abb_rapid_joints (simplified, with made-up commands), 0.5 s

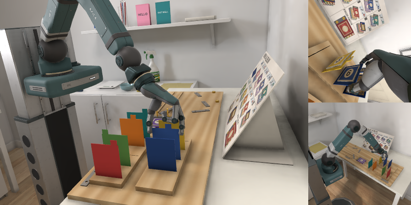R joints 10 39 106 -7 -32, 658 -111 120, 10 -34 -94, 97 25 1, 53, tips 15 0 124, 15 92 125, 6 44 71. Torso joints 723. Base. Camera 992 -650 414, -53 79 -31, 84 53 -9
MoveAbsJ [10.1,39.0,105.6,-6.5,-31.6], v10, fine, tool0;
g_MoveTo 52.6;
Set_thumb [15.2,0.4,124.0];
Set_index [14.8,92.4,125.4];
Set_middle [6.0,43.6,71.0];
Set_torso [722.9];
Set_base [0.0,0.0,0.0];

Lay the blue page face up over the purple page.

MoveAbsJ [10.3,33.1,104.7,0.6,-31.9], v100, fine, tool0;
g_MoveTo 37.5;
Set_thumb [14.4,4.0,124.4];
Set_index [15.0,88.1,125.1];
Set_middle [6.0,43.6,71.5];
